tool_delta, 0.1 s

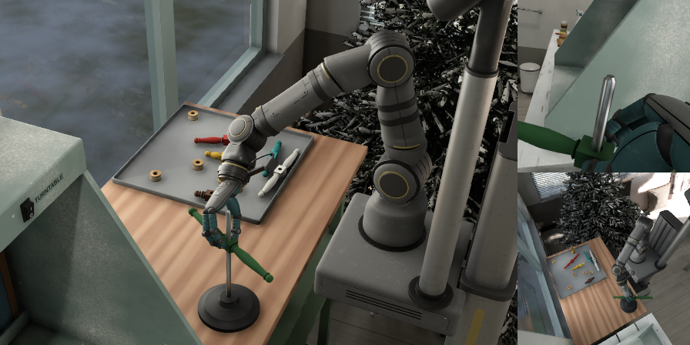R -38 962 1058, 26 81 -53, -83 -10 -55, 15, tips 13 28 104, 17 55 105, 4 56 105. Base. Camera 1149, 1 60 80, 100 -2 0

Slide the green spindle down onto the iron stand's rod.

R458492558500499500485t503525488i500479492m500492497 B500500500
